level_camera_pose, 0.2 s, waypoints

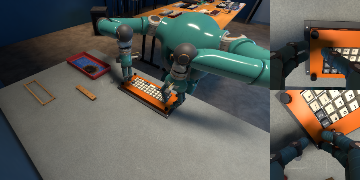R -44 440 558, -1 100 0, 34 1 -94, 22, tips 0 -20 146, 12 19 146, -12 19 147. L 164 439 383, 0 100 0, -76 0 65, 21, tips 0 19 146, 12 -19 147, -12 -18 147. Base. Camera 501, 1 69 72, 100 -1 0
R489610389499600500534501406022t500500500i500500500m500500500 L541610346500600500424500565021t500500500i500500500m500500500 B500500500

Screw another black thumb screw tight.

R493610394499600500595501467022i500501500 L545610350500600500400500492021
